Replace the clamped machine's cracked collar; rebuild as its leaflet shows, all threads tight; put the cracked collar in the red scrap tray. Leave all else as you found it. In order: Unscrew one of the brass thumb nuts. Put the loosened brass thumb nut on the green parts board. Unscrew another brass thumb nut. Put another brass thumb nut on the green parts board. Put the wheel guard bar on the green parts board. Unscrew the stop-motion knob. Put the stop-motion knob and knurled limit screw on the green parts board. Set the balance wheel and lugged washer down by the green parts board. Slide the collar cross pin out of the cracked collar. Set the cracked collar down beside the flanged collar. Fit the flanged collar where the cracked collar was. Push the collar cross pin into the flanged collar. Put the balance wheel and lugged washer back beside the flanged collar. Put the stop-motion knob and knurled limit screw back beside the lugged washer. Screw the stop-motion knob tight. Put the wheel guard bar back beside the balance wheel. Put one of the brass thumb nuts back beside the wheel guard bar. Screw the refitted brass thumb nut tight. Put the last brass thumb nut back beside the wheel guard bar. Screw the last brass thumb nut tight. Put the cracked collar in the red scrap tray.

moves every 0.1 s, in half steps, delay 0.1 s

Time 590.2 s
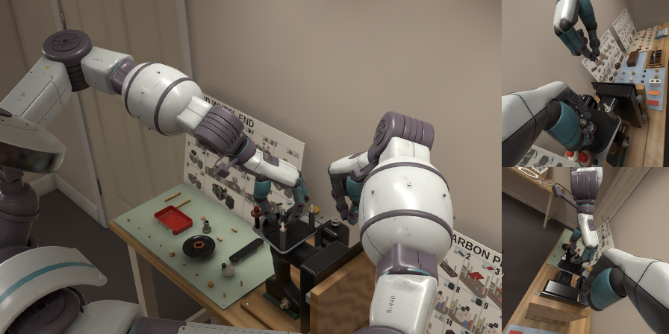C534 R542702507502600496450505586000t522549653i525568655m509555585e534675384 L507723536505600500400505494023t521463653i534419655m509420654e385654602

Li500501500
hold
hold
L501482502
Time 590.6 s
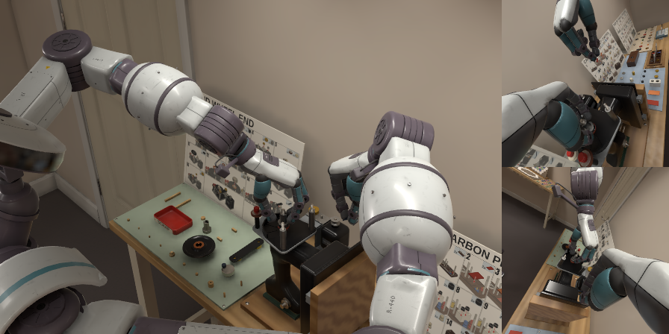C534 R542702507502600496450505586000t521549653i525568655m509555585e534675384 L507723536505600500400505494023t521464653i534421655m509420654e385654602

L501464502
L506442504499502498500
L511438508500504496500e491474495
L524452518500510485500e482494504
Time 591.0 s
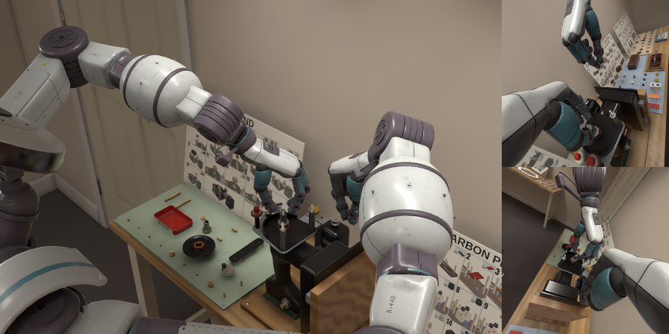C534 R542702507502600496450505586000t521549653i525568655m509555585e534675384 L508714537506600500400506495022t521464653i534421655m509420654e384651601

L534474526499514474500e474522515
L543494535497518470500e472542520
L548502537499520470500
L553512537498516468500
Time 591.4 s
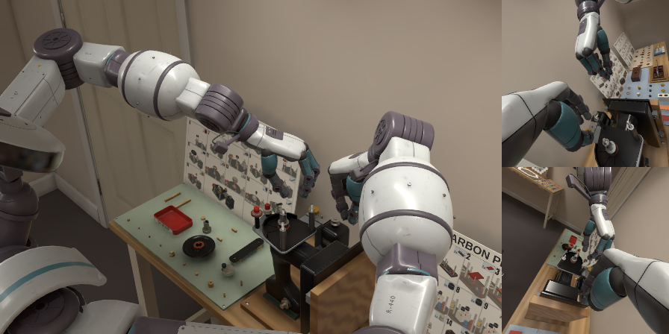C534 R542702507502600496450505586000t521549653i525568655m509555585e534674384 L516709542522598498403522506022t521464653i534421655m509420654e380653603

L557516533496512467500
L556526529496508469500
L555528527496504469500
L551532525495500471500
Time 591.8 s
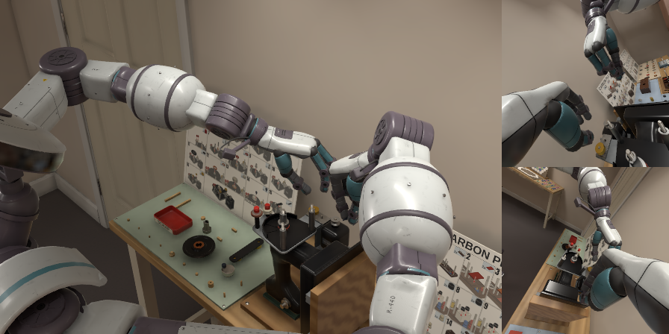C534 R542702507502600496450505586000t521549653i525568655m509555585e534675384 L528712548542591495410542513022t521464653i534421655m509420654e379666606

Rt501503499 L548530522495498476500e513586500
L541528516497498479500e510578498
L535524513498500481500
L527518510498500486500
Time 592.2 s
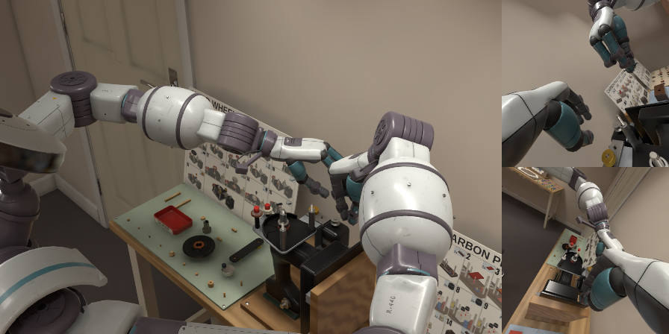C534 R542702507502600496450505586000t521548653i525568655m509555585e534675384 L537717553556583493418556511022t521464653i534421655m509420654e381682606

L519516509499500489500
L511508506498500492500
hold
hold
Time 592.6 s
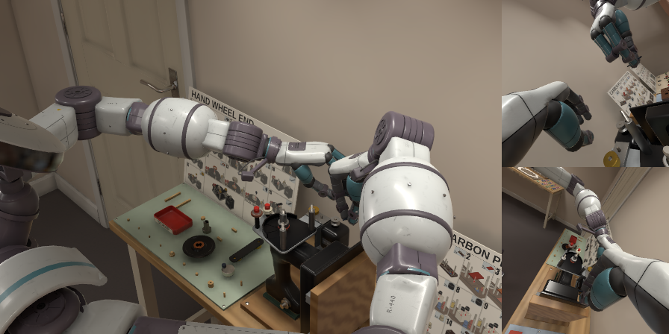C534 R542702507502600496450505586000t521548653i525568655m509555585e534675384 L541719554561579491422561511022t521464653i534421655m509420654e382691605

hold
hold
hold
L483484506501496506500
L462466513501492513500
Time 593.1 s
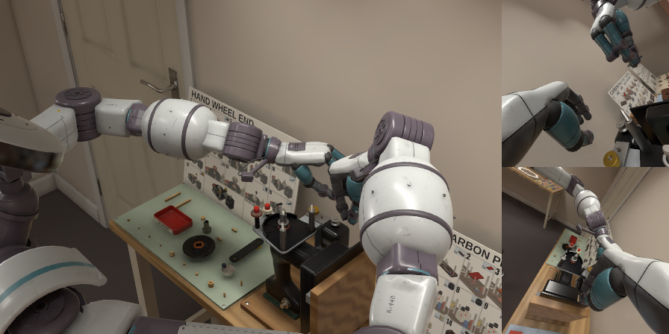C534 R542702507502600496450505586000t521548653i525568655m509555585e534674384 L541719554561579491422562511022t521464653i534421655m509420654e382692605

L441444521502488519500
L427440523503486525500
L414438529503484530500e442386509
R497500504 L407450532501486530500e436396505
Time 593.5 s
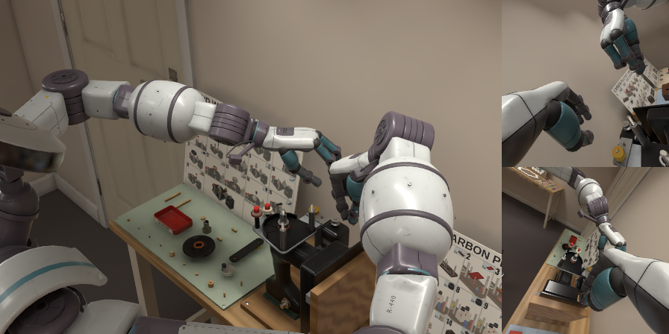C534 R542702507502600496450505586000t521548653i525568655m509555585e534675384 L530710558552585497415552505022t521464653i534421655m509420654e375678608

R484502518502498499500 L402464537501488530500e429416504
R469506539503496496500e503502512 L398484541499490531500e427444503
R452500562504494494500e508498540 L397486544498490529500e425458500
R438508575506492493500e512504554 L395504545498490529500t500502500i500497500m500498500e426472502
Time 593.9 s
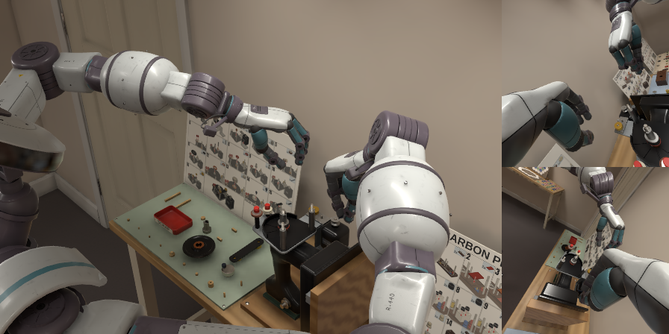C534 R539702510503600497449504586000t521548653i525568655m509555585e534674386 L510703565535594501406535497022t521464653i534421655m509420654e360662609

R432508585508490494500e512502563 L397514544498492529500t500506500i500494500m500495500e431480499
R430508586508490494500e509498566 L400524542498492529500t500509500i500491500m500491500e437486497
R430512586508490494500e508500569 L409546536498492525500t500510500i500490500m500490500e440506499
R433520580508492494500t501504499e506504565 L418566532498492519500t500511500i500489500m500489500e439520502
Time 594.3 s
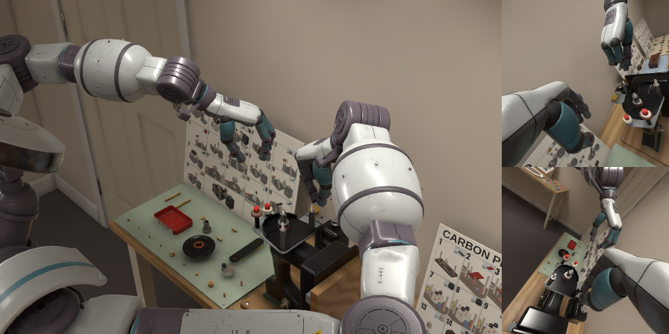C534 R526704527508600501444503583000t521548653i525568655m509555585e537674399 L488706574516599502402516490033t521469653i534415655m509415654e345658609

R452544558506494495500i500496499e502516543 L429586527499494512500t500511500i500489500m500489500e442532498
R473566532t501505499i501495499m500500499e502528519 L439596522499496507500t500511500i500489500m500489500
R492576511i501494498m500500498e501534502 L450604515500496504500t500511500i500489500m500489500
R501568502i501495498e500530496 L457604511500496504500t500511500i500489500m500489500
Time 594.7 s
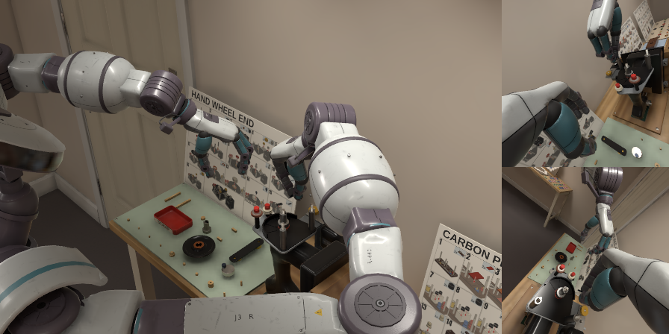C534 R515712540511599505440503580000t521549653i525568655m509555584e538677409 L472722580507600501401507485061t521482653i534401655m509401654e332664609

R502556499t501504499i500497499e500524491 L457606511500496504500t500512500i500489500m500489500
R497546499m500500501 L455606512500496504500t500512500i500490500m500489500
R495532503 L456604514499496503500t500511500i500490500m500490500
R494518505m500500502 L458596513499496503500t500511500i500490500m500490500e473538495
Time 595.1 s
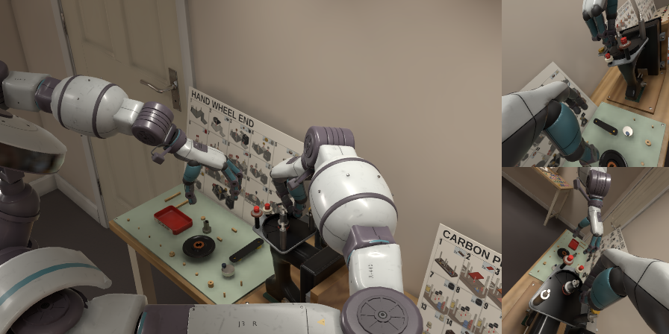C534 R516724540511599506440502580000t521549653i525568655m509555583e538682408 L463744582504600501402504482089t521497653i534387655m509387654e325673609

L460590510t500509500i500491500m500491500e478526495
R498502501 L468578508499498503500e479524497
L472566506499498503500e485528496
L477554507501498502500e489522496
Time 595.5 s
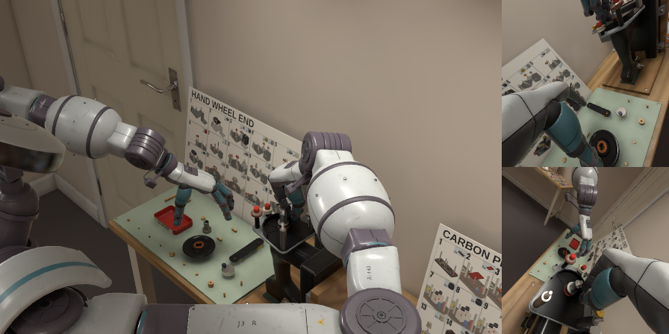C534 R514727541511599506440502580000t521549653i525568655m509555585e538683408 L455762584503600500402503480114t521509653i534375655m510375654e320680608

L481544507501498502500
L486534504
L493520503
L496506502
